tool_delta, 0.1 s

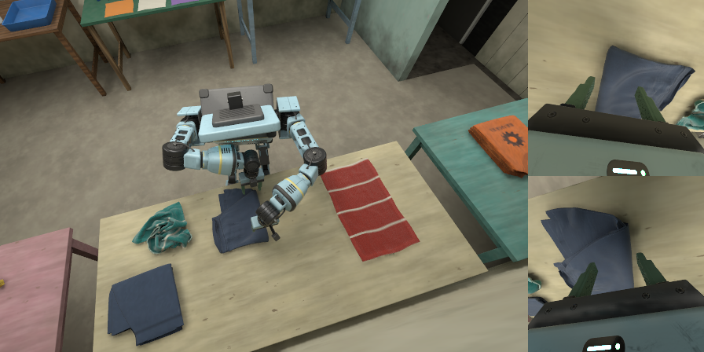R -103 1095 562, -7 98 -17, 95 12 29, 70. L -49 1093 372, -14 99 8, -95 -11 -28, 72. Base. Camera 2000, -3 86 50, 100 4 0

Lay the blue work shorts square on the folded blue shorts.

R500499500 L500500500 B496508499
